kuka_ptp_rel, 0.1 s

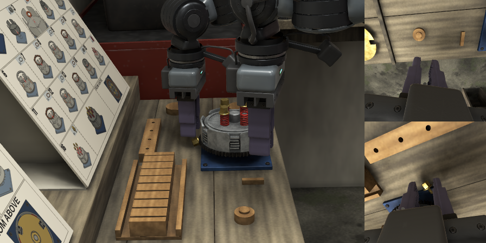R joints 9 -5 -27 62 1 -73 36, 423 -45 40, 0 0 -100, -17 -98 0, 27. L joints -18 3 -5 106 -22 -87 13, 310 198 119, 0 0 -100, -26 -96 0, 17. Torso joints 786. Base. Camera 374 922 468, 6 -92 -40, -100 -4 -5

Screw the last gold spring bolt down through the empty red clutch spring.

R: PTP_REL {A1 0.15, A2 -0.09, A3 0.02, A4 -0.75, A5 0.00, A6 0.57, A7 0.00}
